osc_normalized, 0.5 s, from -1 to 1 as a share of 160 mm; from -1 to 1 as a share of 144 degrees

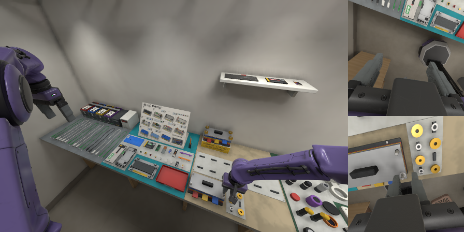R 426 -199 105, 1 0 -100, -15 -99 0, 24. L 415 569 468, 0 0 -100, 0 -100 0, 94. Base. Camera 134 19 766, 78 17 -60, 21 -98 0

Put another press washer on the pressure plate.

[0.322, -0.473, -0.031, 0.000, -0.001, 0.004, 0.48, 0.000, 0.000, 0.000, 0.000, 0.000, 0.000, -1.00, 0.000, 0.000, 0.000]
